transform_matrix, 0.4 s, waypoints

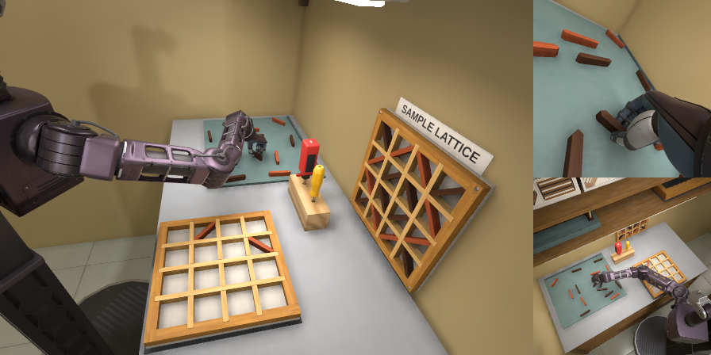R 643 -276 26, 1 0 -100, 94 -34 1, 8, tips 13 30 105, 20 51 105, 6 51 105, -8 34 51, -17 33 47. Base. Camera -169 -704 614, 72 33 -61, 45 -89 5
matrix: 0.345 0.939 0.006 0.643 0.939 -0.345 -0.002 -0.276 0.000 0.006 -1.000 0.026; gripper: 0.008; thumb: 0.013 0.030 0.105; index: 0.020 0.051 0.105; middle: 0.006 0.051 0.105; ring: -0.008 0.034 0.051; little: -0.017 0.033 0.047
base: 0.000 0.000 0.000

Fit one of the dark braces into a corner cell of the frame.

matrix: 0.341 0.940 0.012 0.631 0.940 -0.341 -0.004 -0.285 0.000 0.012 -1.000 0.065; gripper: 0.000; thumb: 0.013 0.038 0.102; index: 0.019 0.048 0.104; middle: 0.005 0.047 0.104; ring: -0.009 0.034 0.049; little: -0.018 0.034 0.045
